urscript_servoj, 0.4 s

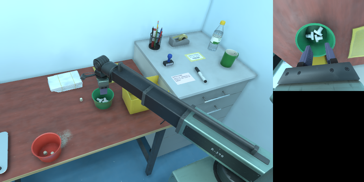R joints -25 165 176 0 -90 122, 720 318 855, 0 0 -100, 99 -12 0, 38. Torso joints 568. Base. Camera -54 516 1638, 63 -34 -70, -40 -91 8
servoj([-0.4426, 0.165, 0.176, 0.0005, -1.5692, 2.1309])
rq_move(151)
set_torso([0.568])
set_base([0.000, 0.000, 0.0000])

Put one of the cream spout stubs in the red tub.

servoj([-0.4756, 0.181, 0.191, 0.0005, -1.5691, 2.1638])
